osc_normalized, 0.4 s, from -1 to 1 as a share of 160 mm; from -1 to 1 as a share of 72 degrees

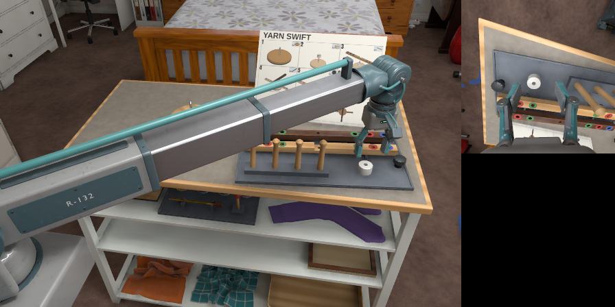R 584 -730 114, -1 0 -100, -31 95 0, 62. Base. Camera -293 -534 778, 76 17 -62, 18 -98 -4

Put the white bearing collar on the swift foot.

[0.081, -0.008, -0.040, 0.000, 0.000, 0.010, -0.29, 0.000, 0.000, 0.000]
